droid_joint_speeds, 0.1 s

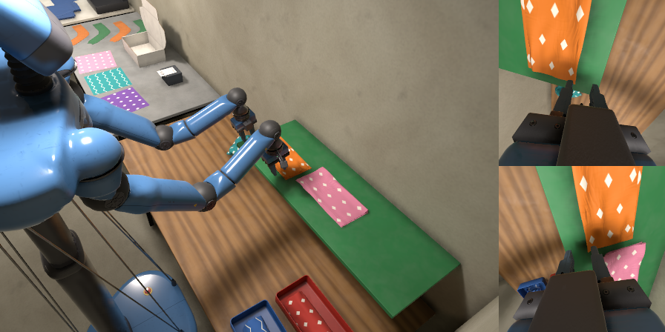R joints -10 41 77 -3 -104 -81, 691 -118 358, 24 0 -97, 97 0 24, 35. L joints -11 42 76 -3 -104 -80, 692 107 358, 24 0 -97, -97 1 -24, 34. Torso joints 845. Base. Camera 73 -854 1348, 38 58 -72, 85 -53 2

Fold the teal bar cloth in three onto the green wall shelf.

[-0.04, 0.03, -0.06, -0.03, 0.02, 0.03, 0.63, 0.04, 0.00, -0.01, 0.03, 0.02, -0.03, 0.63, 0.000, 0.000, 0.042, 0.00]
